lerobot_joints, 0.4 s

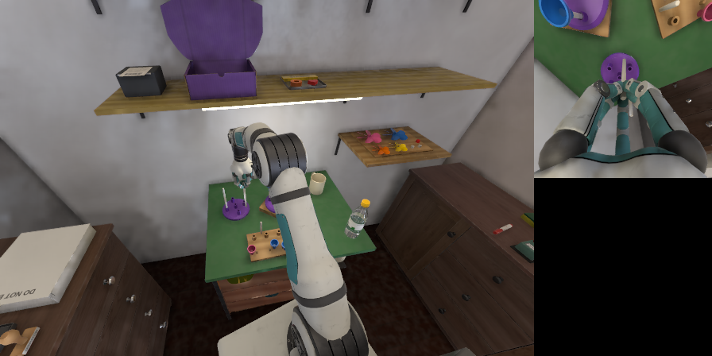R joints 4 41 75 0 64 -87, 701 -40 1023, -1 0 -100, 11 99 0, 5, tips 0 -9 147, 9 -3 148, 7 9 146, -7 9 147, -10 -2 148. Torso joints 714. Base. Camera 21 151 1669, 69 -31 -66, -42 -91 0
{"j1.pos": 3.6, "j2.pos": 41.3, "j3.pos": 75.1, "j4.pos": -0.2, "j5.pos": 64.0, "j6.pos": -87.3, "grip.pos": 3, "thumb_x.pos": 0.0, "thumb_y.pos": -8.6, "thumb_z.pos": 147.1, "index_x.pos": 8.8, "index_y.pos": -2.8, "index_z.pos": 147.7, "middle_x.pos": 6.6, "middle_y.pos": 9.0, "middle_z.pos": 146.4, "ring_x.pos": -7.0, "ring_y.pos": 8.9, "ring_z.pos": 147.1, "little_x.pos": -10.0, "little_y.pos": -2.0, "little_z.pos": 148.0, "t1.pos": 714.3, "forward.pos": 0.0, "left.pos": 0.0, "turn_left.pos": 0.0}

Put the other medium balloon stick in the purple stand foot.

{"j1.pos": 3.8, "j2.pos": 50.5, "j3.pos": 59.5, "j4.pos": -0.2, "j5.pos": 69.9, "j6.pos": -87.5, "grip.pos": 0, "thumb_x.pos": 0.0, "thumb_y.pos": 0.6, "thumb_z.pos": 142.1, "index_x.pos": -6.8, "index_y.pos": 2.4, "index_z.pos": 137.8, "middle_x.pos": -0.6, "middle_y.pos": -0.9, "middle_z.pos": 139.3, "ring_x.pos": 2.2, "ring_y.pos": -2.3, "ring_z.pos": 138.7, "little_x.pos": 5.5, "little_y.pos": 1.8, "little_z.pos": 138.9, "t1.pos": 714.3, "forward.pos": 0.0, "left.pos": 0.0, "turn_left.pos": 0.0}
